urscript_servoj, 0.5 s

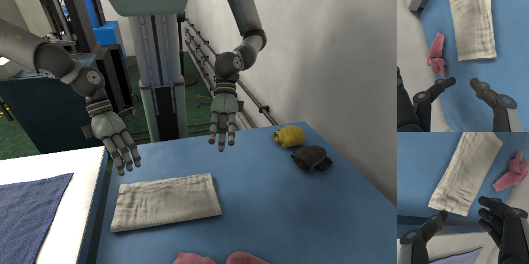R joints 73 47 -116 117 -26 -44 103, 487 -130 966, 48 22 -85, 71 47 53, 54, tips 0 -36 145, 23 36 147, 0 36 147, -23 35 147. L joints -8 31 -23 121 -22 -56 43, 490 145 985, 62 -22 -75, -71 25 -66, 24, tips 0 22 145, 23 -103 129, 0 -20 146, -23 -102 129. Torso joints 935. Base. Camera 904 4 1378, -77 14 -62, 19 98 -2
servoj([1.2774, 0.8144, -2.0188, 2.0448, -0.4560, -0.7698, 1.8054]) # right
rq_move(145) # right
set_thumb([0.000, -0.036, 0.145]) # right
set_index([0.023, 0.036, 0.147]) # right
set_middle([0.000, 0.036, 0.147]) # right
set_ring([-0.023, 0.035, 0.147]) # right
servoj([-0.1431, 0.5461, -0.3964, 2.1168, -0.3832, -0.9845, 0.7430]) # left
rq_move(206) # left
set_thumb([0.000, 0.022, 0.145]) # left
set_index([0.023, -0.103, 0.129]) # left
set_middle([0.000, -0.020, 0.146]) # left
set_ring([-0.023, -0.102, 0.129]) # left
set_torso([0.935])
set_base([0.000, 0.000, 0.0000])

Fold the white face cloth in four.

servoj([1.3637, 0.6618, -2.0043, 1.8990, -0.6786, -0.5346, 1.7408]) # right
rq_move(141) # right
set_thumb([0.000, -0.037, 0.145]) # right
set_index([0.023, 0.037, 0.147]) # right
set_middle([0.000, 0.037, 0.147]) # right
set_ring([-0.023, 0.036, 0.147]) # right
servoj([-0.0672, 0.5090, -0.2894, 2.0616, -0.6221, -0.9920, 0.8788]) # left
set_middle([0.000, -0.021, 0.147]) # left
set_base([0.000, 0.000, 0.0002])
